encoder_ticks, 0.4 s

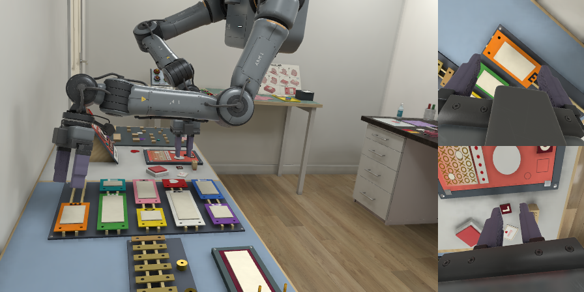R joints 66 4 -116 106 -70 -31 96, 230 4 873, 0 0 -100, -100 -10 0, 29. L joints 19 16 -6 80 1 -91 26, 567 390 927, 13 30 -95, 45 -87 -21, 94. Torso joints 637. Base. Camera 475 1273 1276, -27 -92 -27, -96 25 10
2799,2098,728,3254,1257,1699,3140,29,2269,2234,1975,2959,2062,1011,2347,94,637,0,0,2048

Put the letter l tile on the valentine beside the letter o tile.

2796,2076,734,3211,1262,1713,3108,29,2268,2234,1975,2959,2062,1012,2347,94,638,0,0,2048
